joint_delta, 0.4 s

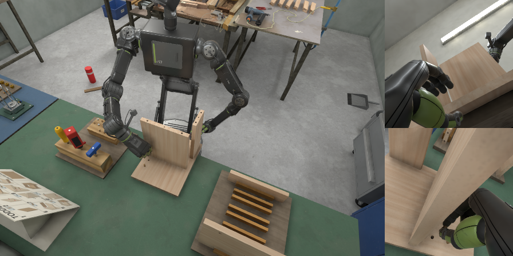R joints 60 5 -39 57 68 -82 -35, 563 15 899, -19 6 -98, 33 94 0, 0, tips 15 38 125, 16 56 126, 6 45 63, -11 43 56, -22 41 51. L joints 23 46 -103 81 -112 -104 150, 341 203 805, 93 -37 -1, 0 2 -100, 42, tips 15 -18 124, 21 -75 125, 4 -75 125, -13 -76 121, -28 -78 110. Torso joints 416. Base. Camera 1086 289 1778, -63 -8 -77, -19 98 6

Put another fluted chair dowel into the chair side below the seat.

R469498496489490533474500t502513496i502488496m500499501r500500500l500500500 L500500500499500500501499t500500500i500499501m500500500r501500500l500500500 B500500500
